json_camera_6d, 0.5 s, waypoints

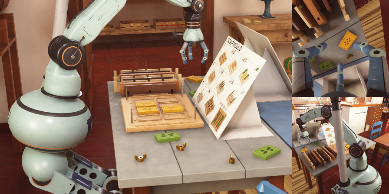R 218 -173 2148, 2 95 32, 80 -21 57, 77, tips 0 -47 146, 40 23 146, -40 23 146. Base. Camera 622, -3 -95 -31
{"arm": {"position": [0.218, -0.173, 2.148], "rotation": [-0.601, -0.240, 0.762, 0.799, -0.205, 0.565], "gripper": 0.077, "thumb": [0.000, -0.047, 0.146], "index": [0.040, 0.023, 0.146], "middle": [-0.040, 0.023, 0.146]}, "base": [0.000, 0.000, 0.000]}

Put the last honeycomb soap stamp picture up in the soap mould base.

{"arm": {"position": [0.239, -0.141, 2.196], "rotation": [-0.602, -0.241, 0.762, 0.798, -0.214, 0.563], "gripper": 0.077, "thumb": [0.000, -0.047, 0.146], "index": [0.040, 0.023, 0.146], "middle": [-0.040, 0.023, 0.146]}, "base": [0.000, 0.000, 0.000]}
